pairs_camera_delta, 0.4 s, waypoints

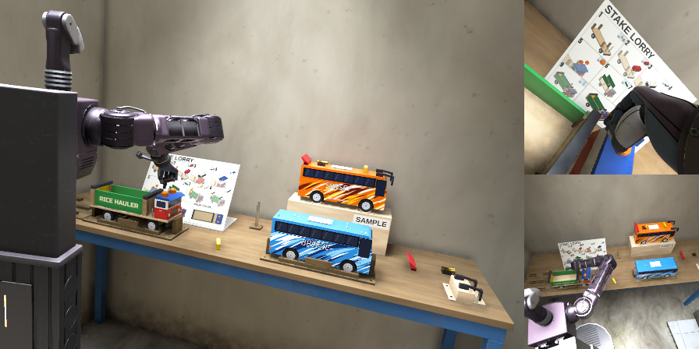R -394 48 1553, -11 97 20, 28 -17 95, 0, tips 18 37 68, 14 40 105, 5 36 63, -9 34 55, -19 32 50. Base. Camera 1358, 11 -97 -20

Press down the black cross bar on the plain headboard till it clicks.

position x=-3 y=+12 z=+6 rotation rx=+0.1 ry=+0.1 rz=+0.0 thumb thumb_x=-1 thumb_y=+0 thumb_z=-1 index index_x=+0 index_y=+0 index_z=+1 middle middle_x=+0 middle_y=+0 middle_z=+0 ring ring_x=+0 ring_y=+0 ring_z=+0 little little_x=+0 little_y=+0 little_z=+1 | base forward=+0 left=+0 turn_left=+0.0
